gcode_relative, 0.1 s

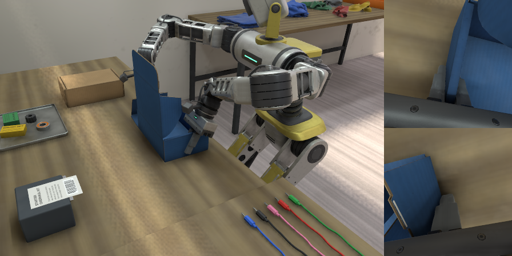R 417 -223 22, 2 -1 -100, 7 -100 2, 0. L 389 102 26, 47 4 -88, 8 -100 0, 9. Base. Camera 731 882 607, -36 -78 -51, -91 41 1

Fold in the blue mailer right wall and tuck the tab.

T1 G91 G1 X-0.8 Y3.1 Z8.1 A0.4 B-2.8 C0.0 S0.0
T2 G91 G1 X0.0 Y0.0 Z0.0 A0.0 B0.0 C0.0 S7.5
